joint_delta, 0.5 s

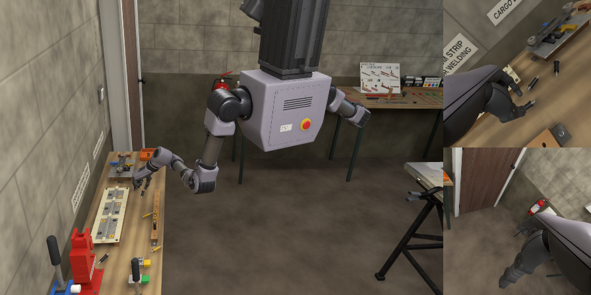R joints 2 62 133 47 -81 37, 454 -396 1216, 0 0 -100, 100 0 0, 96, tips 15 -12 123, 26 105 124, 5 106 125, -16 106 122, -40 102 103. L joints 4 8 80 -27 -66 69, 466 421 897, 2 1 -100, -49 -87 -2, 11, tips 15 -28 124, 22 -64 126, 5 -44 74, -11 -40 66, -27 -38 60. Torso joints 792. Base. Camera -965 788 1892, 77 -43 -46, -46 -88 5

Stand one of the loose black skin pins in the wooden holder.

R501499500500499499500 L527484468460459510499t500499500i500501500m500501500r500500500l500500500 B500500500
